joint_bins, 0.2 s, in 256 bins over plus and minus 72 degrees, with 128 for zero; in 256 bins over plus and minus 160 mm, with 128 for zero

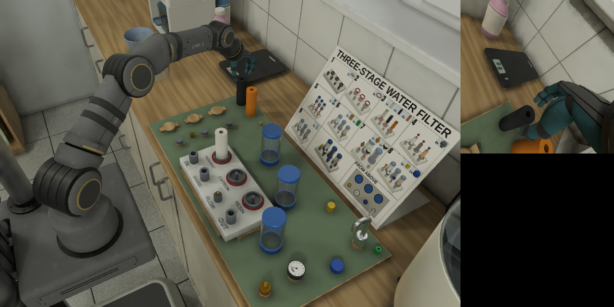R joints -38 55 -19 50 13 39 4, 629 311 129, 1 0 -100, 94 34 0, 48, tips 13 9 104, 18 69 105, 4 69 106. Torso joints 572. Base. Camera 133 -571 822, 32 61 -72, 89 -46 -1

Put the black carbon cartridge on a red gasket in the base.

128 130 129 130 128 124 128 152 128 128 128 128 128 128 128 128 128 128 128 128 128
